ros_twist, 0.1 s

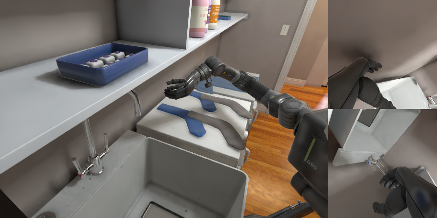R 525 -428 1118, 91 -38 -16, 28 86 -42, 47, tips 15 16 124, 21 78 125, 4 78 125, -12 79 122, -28 81 109. L 512 317 1022, 58 -77 -27, -76 -63 17, 96, tips 15 12 123, 21 -106 124, 4 -106 125, -13 -107 122, -28 -104 102. Camera 702 287 1465, -18 -83 -52, -98 20 3

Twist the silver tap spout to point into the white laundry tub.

right_twist: {linear: {x: 0.120, y: 0.128, z: -0.012}, angular: {x: 0.68, y: -0.03, z: 0.02}}
right_gripper: {position: 0.048}
right_thumb: {thumb_x: 0.000, thumb_y: 0.000, thumb_z: 0.000}
right_index: {index_x: 0.000, index_y: 0.000, index_z: 0.000}
right_middle: {middle_x: 0.000, middle_y: 0.000, middle_z: 0.000}
right_ring: {ring_x: 0.000, ring_y: 0.000, ring_z: 0.000}
right_little: {little_x: 0.000, little_y: 0.000, little_z: 0.000}
left_twist: {linear: {x: 0.000, y: -0.001, z: 0.000}, angular: {x: 0.00, y: 0.00, z: 0.00}}
left_gripper: {position: 0.096}
left_thumb: {thumb_x: 0.000, thumb_y: 0.000, thumb_z: 0.000}
left_index: {index_x: 0.000, index_y: 0.000, index_z: 0.000}
left_middle: {middle_x: 0.000, middle_y: 0.000, middle_z: 0.000}
left_ring: {ring_x: 0.000, ring_y: 0.000, ring_z: 0.000}
left_little: {little_x: 0.000, little_y: 0.000, little_z: 0.000}
